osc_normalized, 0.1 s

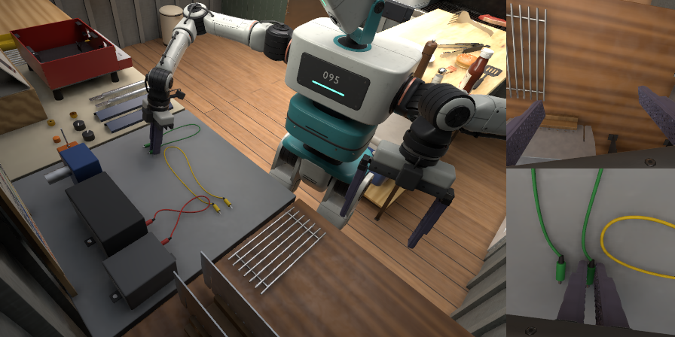R 433 -441 14, 21 -4 -98, 21 98 0, 11. L 425 291 268, 21 4 -98, -17 98 0, 128. Base. Camera 895 289 775, -58 -39 -71, -63 77 9

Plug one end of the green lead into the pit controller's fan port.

[0.005, 0.005, 0.031, 0.000, 0.000, 0.000, 1.00, 0.000, 0.000, 0.000, 0.000, 0.000, 0.000, -1.00, 0.000, 0.000, 0.000]
